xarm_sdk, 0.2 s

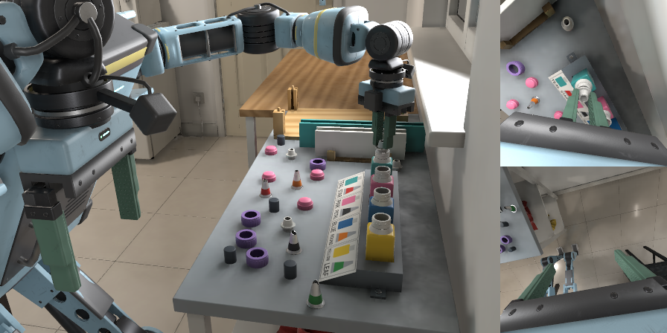R 340 -314 271, 0 0 -100, 0 -100 0, 110. L 616 333 128, 0 -1 -100, 70 -71 1, 18. Base. Camera 581 -666 515, -23 88 -41, 97 23 -5
right.set_servo_cartesian([340.4, -314.0, 270.6, -180.0, 0.0, -0.1])
right.set_gripper_position(850)
left.set_servo_cartesian([615.8, 333.4, 128.1, 179.7, 0.4, 44.8])
left.set_gripper_position(142)
base.move(0.0, 0.0, 0.0)

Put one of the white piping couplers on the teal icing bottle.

right.set_servo_cartesian([340.3, -313.9, 270.6, -180.0, 0.0, -0.1])
left.set_servo_cartesian([615.8, 333.5, 123.1, 179.6, 0.4, 44.8])
left.set_gripper_position(82)
